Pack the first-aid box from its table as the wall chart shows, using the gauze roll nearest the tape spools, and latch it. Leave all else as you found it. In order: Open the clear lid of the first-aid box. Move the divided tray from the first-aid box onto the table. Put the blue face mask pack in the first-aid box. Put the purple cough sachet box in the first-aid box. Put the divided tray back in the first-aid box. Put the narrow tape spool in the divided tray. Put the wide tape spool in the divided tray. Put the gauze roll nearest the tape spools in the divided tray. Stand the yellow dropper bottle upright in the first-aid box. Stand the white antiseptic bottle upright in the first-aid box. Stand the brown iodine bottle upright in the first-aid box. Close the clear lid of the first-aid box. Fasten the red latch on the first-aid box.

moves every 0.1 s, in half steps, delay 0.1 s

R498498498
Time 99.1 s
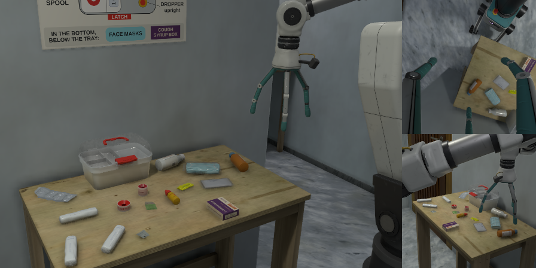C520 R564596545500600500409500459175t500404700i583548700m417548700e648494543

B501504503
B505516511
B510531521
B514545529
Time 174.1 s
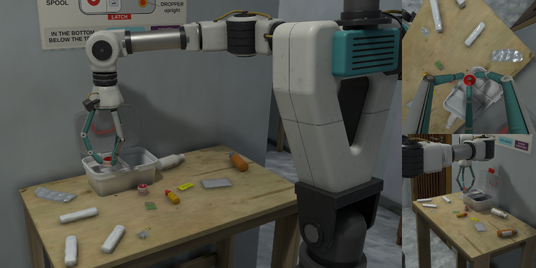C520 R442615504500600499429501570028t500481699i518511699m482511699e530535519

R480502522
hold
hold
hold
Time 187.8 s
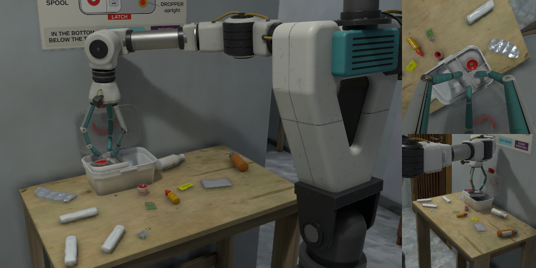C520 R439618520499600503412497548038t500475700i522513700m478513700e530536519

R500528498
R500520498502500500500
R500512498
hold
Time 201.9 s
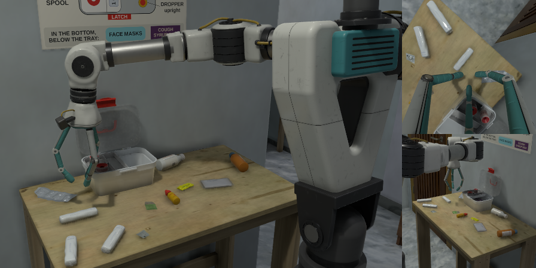C520 R431624480493600499440497580034t500477699i521512699m480512699e520540505

R501514468496516496500
hold
hold
hold
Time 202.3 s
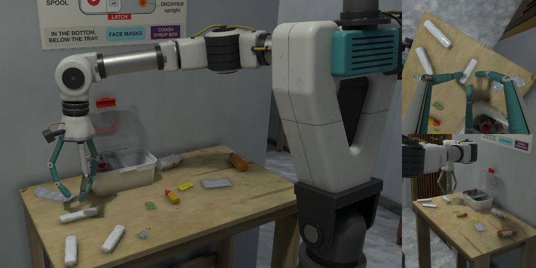C520 R431627474496600497448500586034t500477699i521512699m480512699e518542503

hold
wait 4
R502510500t500493500i505503500m494503500
R502526502t500491500i507504500m492504500
R502548502
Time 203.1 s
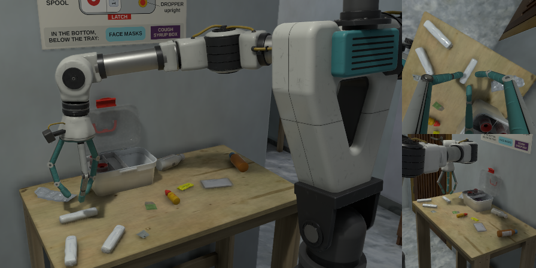C520 R431627474496600497448500586038t500475699i522512699m478513699e518542503

R502562502500498500500i503502500
R502560500
R502546500
R502526498
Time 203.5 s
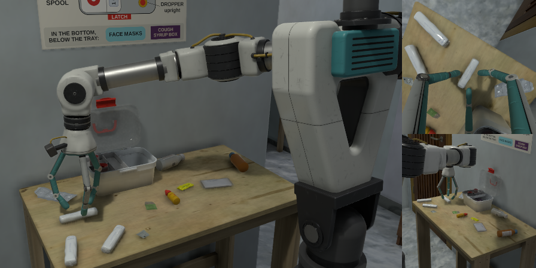C520 R431637475496600497448501585052t500468699i528516699m472516699e518548501

hold
hold
R500498498
hold
Rt500502500i498499500m502499500
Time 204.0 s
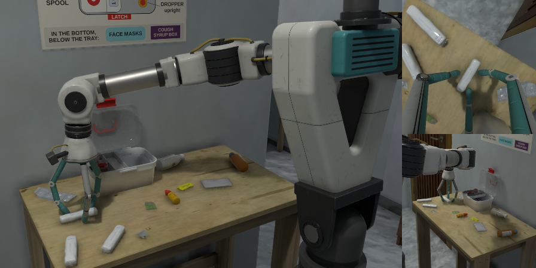C520 R431640475496600497448501585052t500468699i528516699m472516699e518549501

Rt500507500i493496500m507496500
Ri495497500m506497500
Ri495497499m506497499
Rt500505499i493496498m507497498
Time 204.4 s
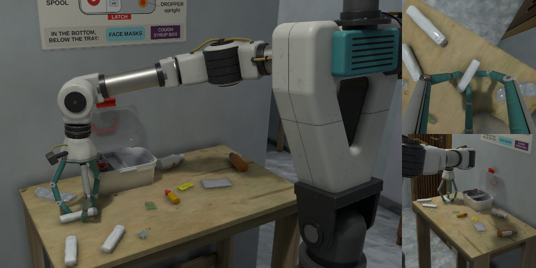C520 R431640475496600497448501585038t500475699i522513699m478512699e518549500

Rt500501501i499499501m501500501
Rt500503501i498499501m501499501
Rt500502500i498499500m502498500
R502496498t500506498i493496498m508495498
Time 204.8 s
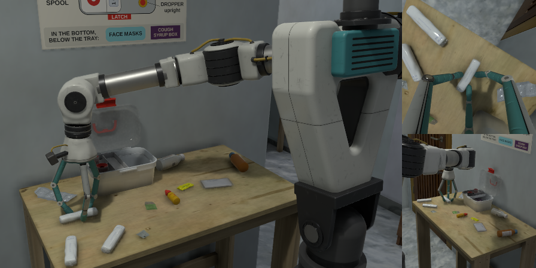C520 R431640475496600497448501585031t500478700i519511699m481511699e518549500

R502486498t500506498i493496498
R502470500502502500500
R503448508502508500500t500503500
R508430519500520500500t500501500i499499500m501499500
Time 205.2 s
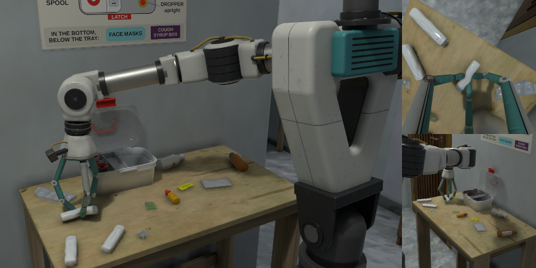C520 R431637475496600497448500585019t500483698i513508698m487507698e518548501

R515422538500540500500i500500501m500500501
R521426554500558498500t500500501
R524436565500568498500i501500500m499500500
R526446569500574498500i500499500
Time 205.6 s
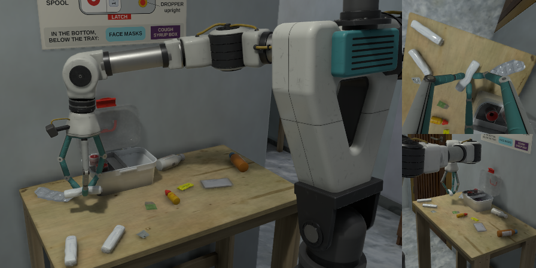C520 R434624484496600499476500597021t500482699i514508699m486508699e522540509

R528452569500574498500
R528456569500576498500
R526458569502576498500m500500501
R526458569502576498500
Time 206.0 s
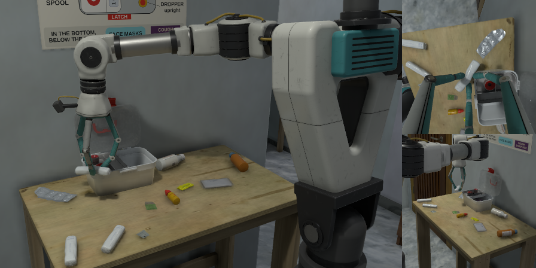C520 R438617494496600500515500599021t500482699i514508699m486508698e526536515

R525460571502574500500
R526462569502574500500
R526470569502574500500
R526480567502574500500
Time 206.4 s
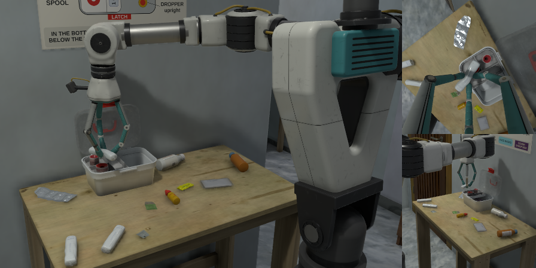C520 R442610509497600503561499579021t500482699i514508699m486508699e532531522

R523498558502566502500
R518516548502554502500
R511530529502534500500
R506534517502518500500
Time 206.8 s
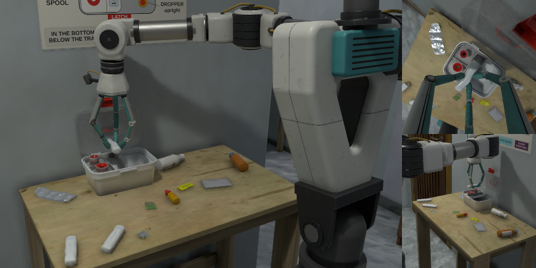C520 R446611517498600504583500556021t500482699i514508699m486508699e536530525

R502524504
hold
R500500496500500500500
R500498496
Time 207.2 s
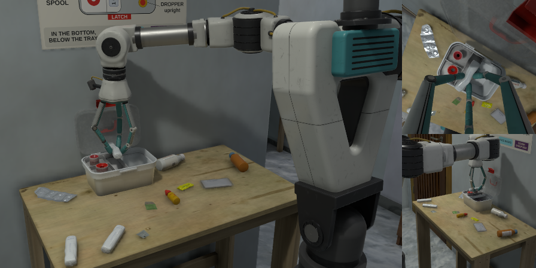C520 R446615519498600505586499552021t500482699i514508699m486508699e536533525

hold
hold
hold
R498498496
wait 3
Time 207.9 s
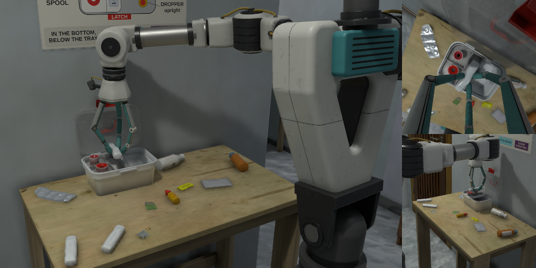C520 R446615519498600505586499552021t500482699i514508699m486508699e536533525

hold
R500502496504500502500
R503506494506500505500
R505512494513500509500
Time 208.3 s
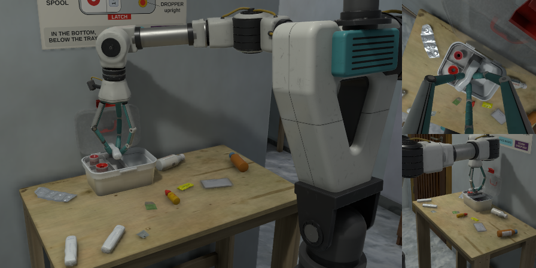C520 R446615518497600506586499552021t500482699i514508699m486508699e536533526

R507516495517500512500
R505518494519500512500
R505518494515500509500
R502518496
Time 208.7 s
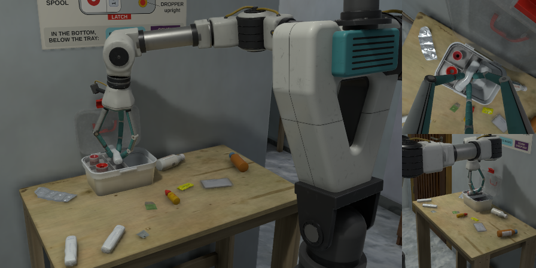C520 R446618519490598516586500552021t500482699i514508699m486508699e539532528

R500518498
R500514498
hold
hold
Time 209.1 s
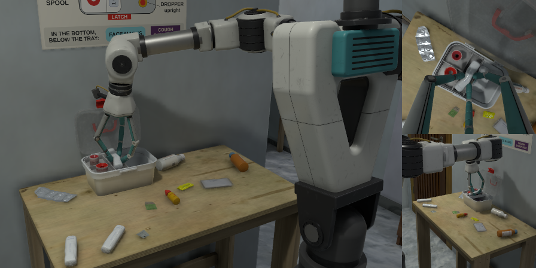C520 R446621519489598517586500552021t500482699i514508699m486508699e539533528

hold
R500498498500502500500i501500500m499500500
R500498498500504502500t500497500i504502500m495502500
Rt500493500i507504500m492504500
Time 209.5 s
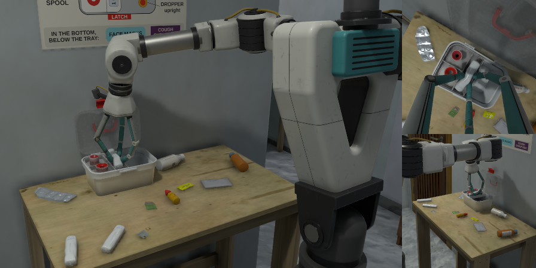C520 R446621519489598517586500551023t500481700i516509699m486509699e539533528

Rt500493500i507504501m491505501
Rm492504501
R500498498i502501500m493504501
R500488498500498498500m493504502
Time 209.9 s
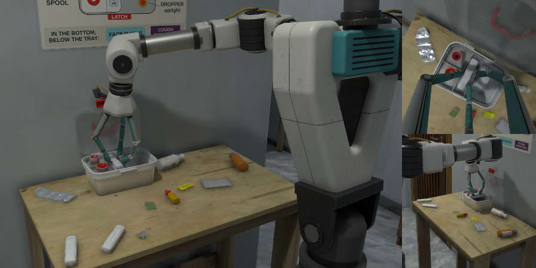C520 R446621519489598517586501550037t500474700i522513700m480511698e539533528

R502476496m493504502
R507460495500504500500
R513452489498514502500m501499500
R528460483496530504500m503498499
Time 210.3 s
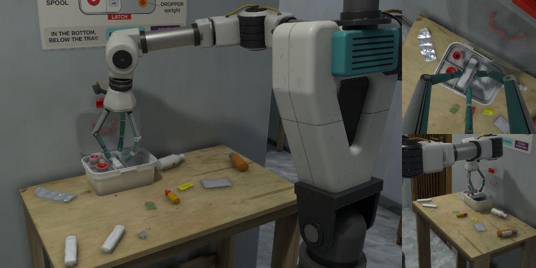C520 R447616518489598517588501548042t500474700i523513699m474515700e540530529

R543476472491546505500m503498499
R556496465489560505500
R562508462487568507500
R566518458487570505500m501500500
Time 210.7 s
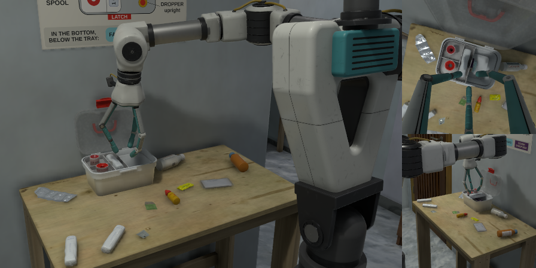C520 R456614513491598515598506519040t500474700i523513699m477513699e545529533

R566524458487572505500e534512523
R566526460488572503500e532514521
R564526464488574503500e532516519
R561526468488574503500
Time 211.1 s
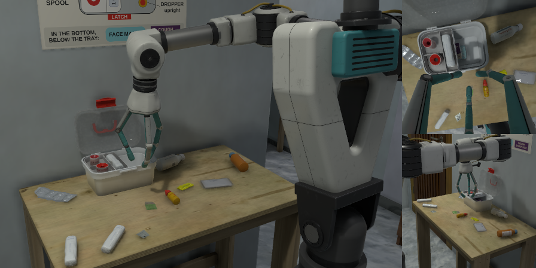C520 R468618506493599511597509475040t500474700i523513699m477513699e551531537

R559528471488574501500
R556528477490574501500
R552528485490574499500
R543526494492570499500
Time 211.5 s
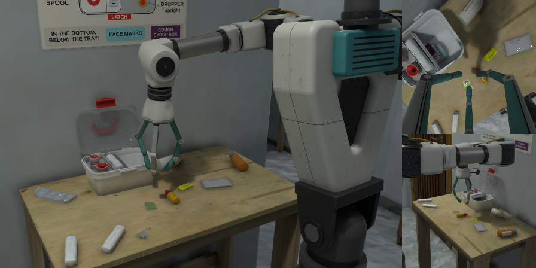C520 R477623503496600507580508440040t500474700i523513699m477513699e556533539

R532522503492564499500
R519518510494548499500
R509512513496534498500
hold
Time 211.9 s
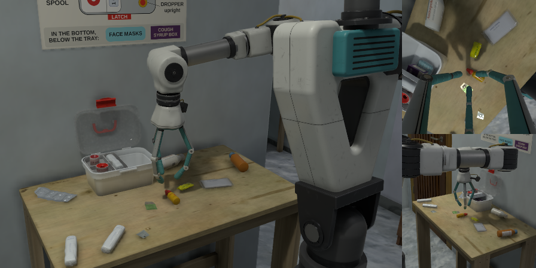C520 R482627503498600504554505416040t500474700i523513699m477513699e561537541

hold
R500498498500502500500
R500498498
hold
